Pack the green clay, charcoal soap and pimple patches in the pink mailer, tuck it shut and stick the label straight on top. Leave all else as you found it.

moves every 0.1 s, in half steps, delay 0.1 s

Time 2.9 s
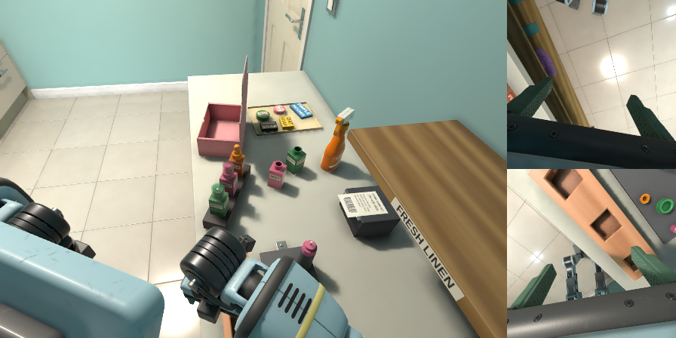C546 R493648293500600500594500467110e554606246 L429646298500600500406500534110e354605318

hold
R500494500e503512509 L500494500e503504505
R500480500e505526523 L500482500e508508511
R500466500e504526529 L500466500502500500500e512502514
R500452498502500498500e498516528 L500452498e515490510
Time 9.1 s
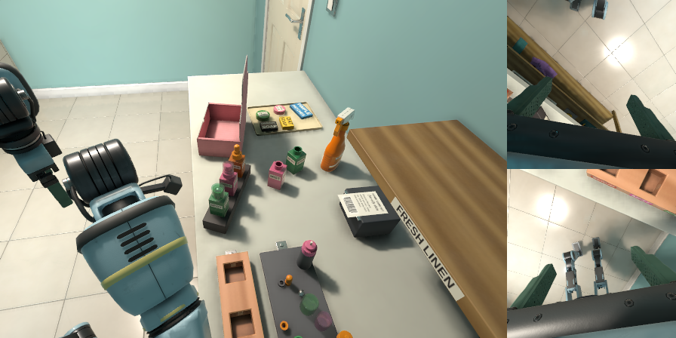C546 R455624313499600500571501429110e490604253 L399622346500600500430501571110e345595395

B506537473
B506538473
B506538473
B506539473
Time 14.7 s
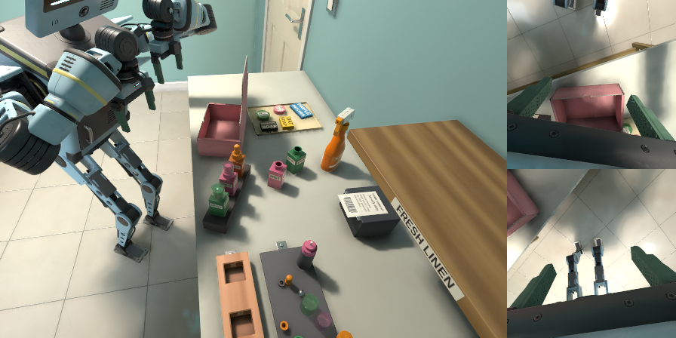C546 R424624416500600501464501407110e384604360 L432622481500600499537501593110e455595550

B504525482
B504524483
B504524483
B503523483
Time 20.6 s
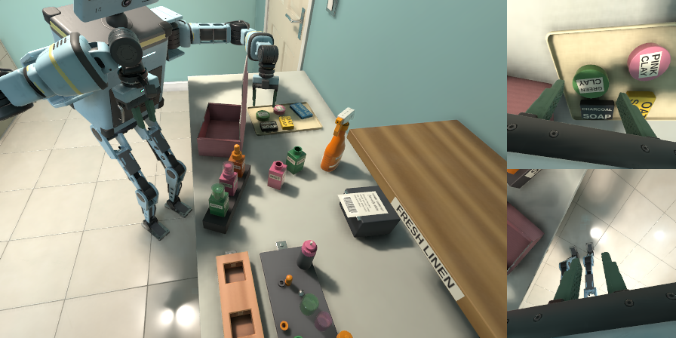C546 R431624410500600500445500416030e361590385 L520671511498597474600500492077e489623596

L500542484
L498538488
L499530492
L501514496
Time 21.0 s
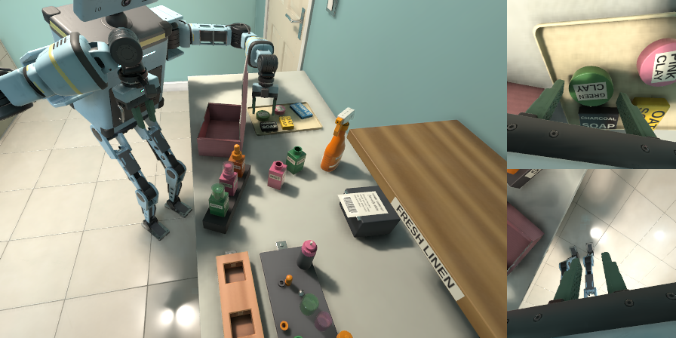C546 R431624410500600500445500416030e361590386 L520679507498597474600500492077e490625593

hold
hold
L500500500500500500479
hold
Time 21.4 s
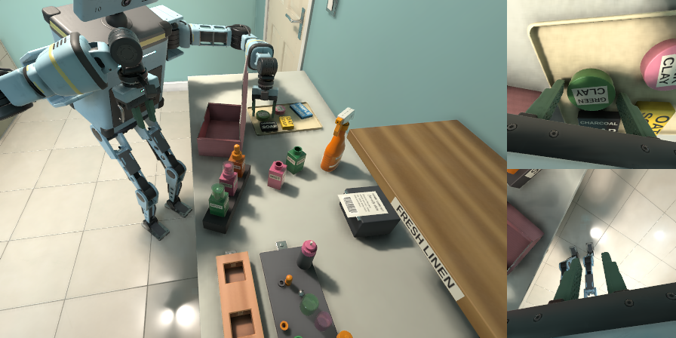C546 R431624410500600500445500416030e360590386 L520681507498597474600500492077e490626593

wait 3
L500500500500500500492
hold
hold
L500484500
L499464504
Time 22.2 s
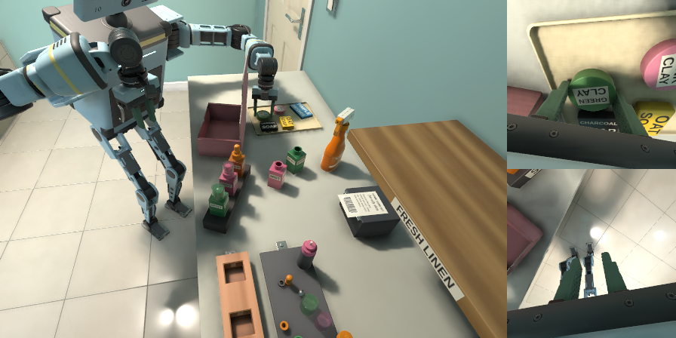C546 R431624410500600500445500416030e360590386 L520681507498597474600500492063e490626593

L503442523500496500500
L501430545502492502500
L477434569502488502500
L447448583502482500500
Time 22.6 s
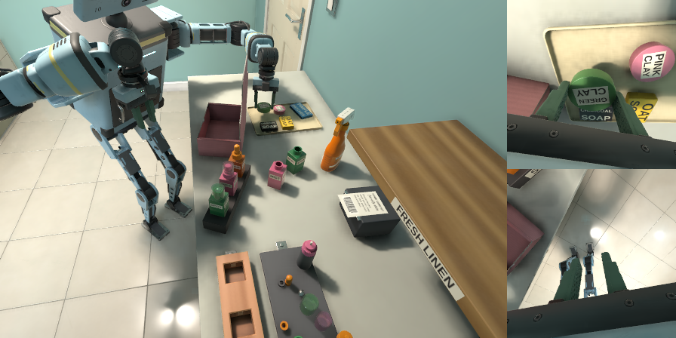C546 R431624410500600500445500416030e360590386 L520670512499597474600500495063e489622597

L418462572502476500500
L400468547504470503500e461480567
L392474506504460503500
L398476468504450501500
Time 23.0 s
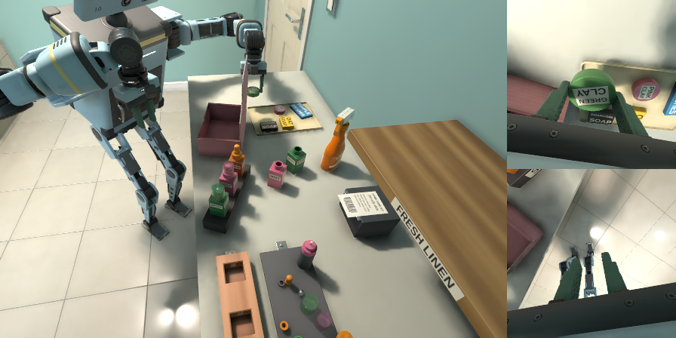C546 R431624410500600500445500416030e360590386 L505661526503597476599500512063e481618613

L419482433502440500500
L443482408500434500500
L468490392502426500500e557482365
L485496384502418502500e547480349
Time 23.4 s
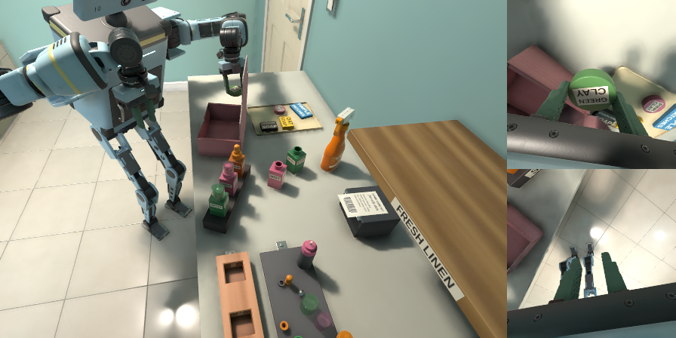C546 R431624410500600500445500416030e360590386 L487656514512597481585500552063e487616601

L500508383500414502500e531488349
L509524388500412500500e516500357
L516550409500420498500e504516383
L516580434498432498500e497536415
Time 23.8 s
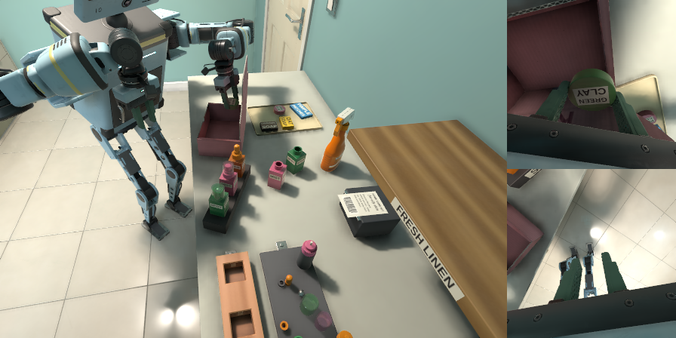C546 R431624410500600500445500416030e361590385 L486658490519598492539500592063e495613569

L514590464498458498500e496544457
L508584489498484500500e496542485
L504564501498496500500
L504544503498498500510
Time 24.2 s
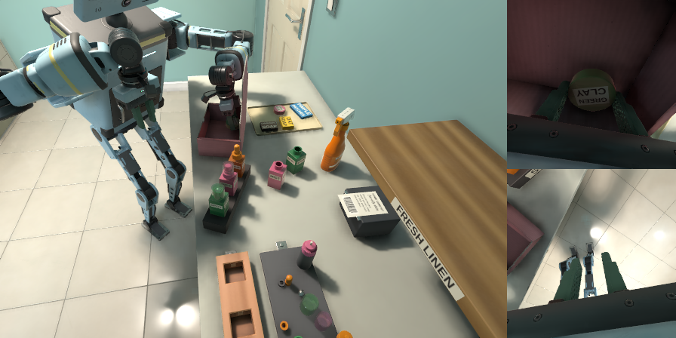C546 R431624410500600500445500416030e361590386 L488675480521598499506500600063e494621557

L504524501500500500509
hold
L500500500
hold
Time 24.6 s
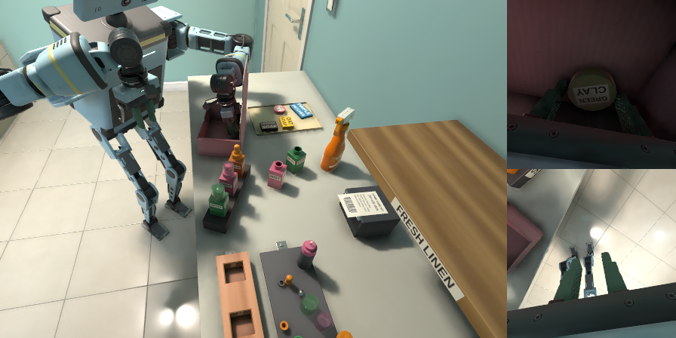C546 R431624410500600500445500416030e360590386 L489681480521598499506500600072e494625557

hold
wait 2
L500484500
L500464500
L497436504500504500500
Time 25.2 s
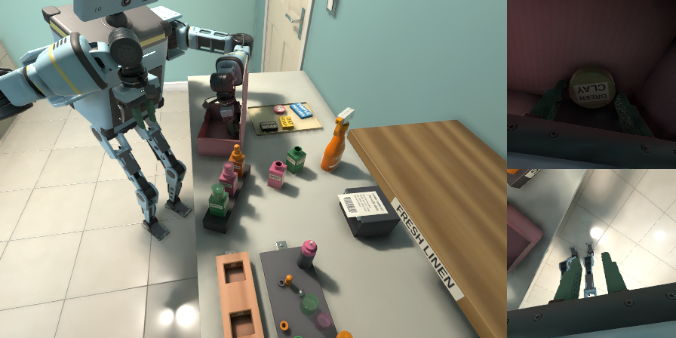C546 R431624410500600500445500416030e360590386 L489679480521598499506500600072e494624557

L495416509498508500500
L492400525496514501500e503448533
L489402545496520501500e502448553
L486426575496524501500
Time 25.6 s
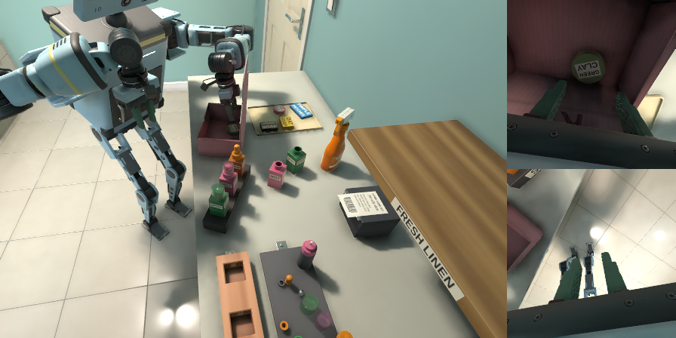C546 R431624410500600501445500416030e360590386 L487660484520598495514502599072e494616561

L489460599496528499500
L501490613494532499500
L513508615492536499512
L530518610492540499500
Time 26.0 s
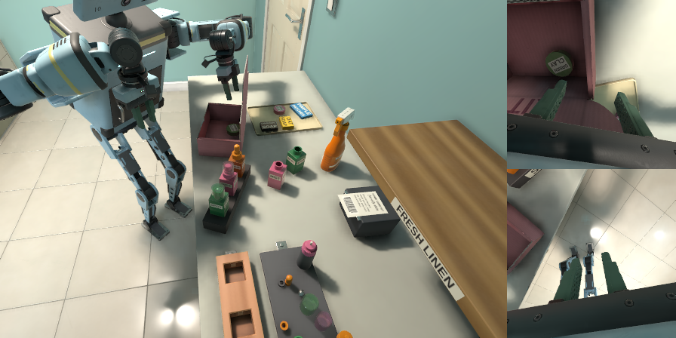C546 R431624410500600501445500416030e360590386 L487653506519597486535506593072e493613584

L547518600492542497500
L570514584491544495500
L589508564491546493500
L604502532489548490500
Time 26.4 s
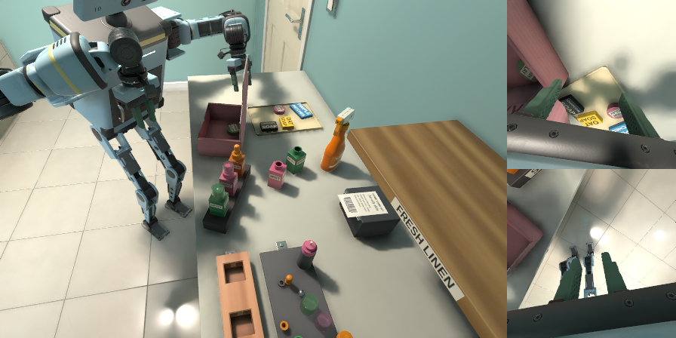C546 R431624410500600500445500416030e360590386 L499656525516595473563511577084e480617614

L612498497490550488500
L602502455488550486500e528504462
L583508420488548484500e545504434
L554524397488546484500
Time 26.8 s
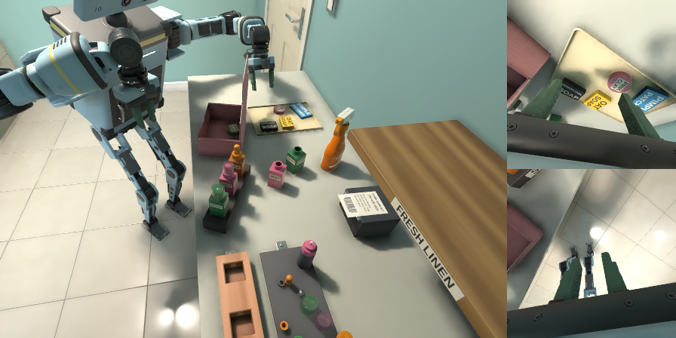C546 R431624410500600500445500416030e360590386 L521656522512591460587510549084e479618615

L527538389488542484500
L505548400490534484500
L493548416492526487500
L489540442495516491500
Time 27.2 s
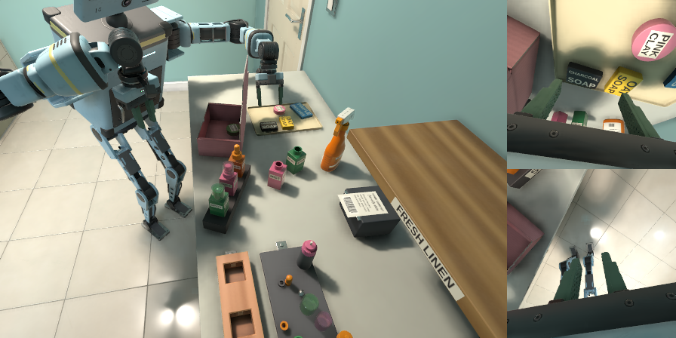C546 R431624410500600500445500416030e361590386 L526664501509586450598502522084e488623600

L491530466497508495500
L494516485
hold
hold
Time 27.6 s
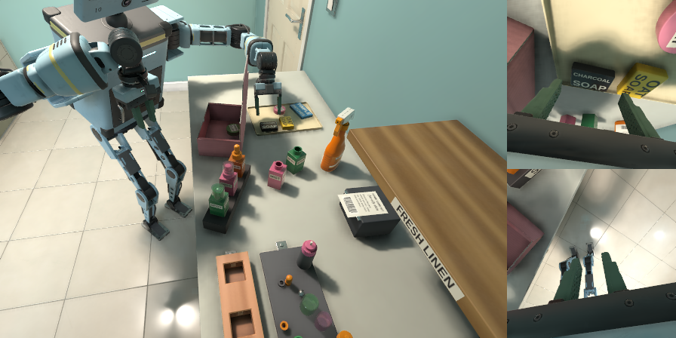C546 R431624410500600500445500416030e361590386 L525670495509585447599500517084e489626595

hold
L502512490508500501500
L503524480516500502500
L504536472518500503500
L506542473514500502500e512502451
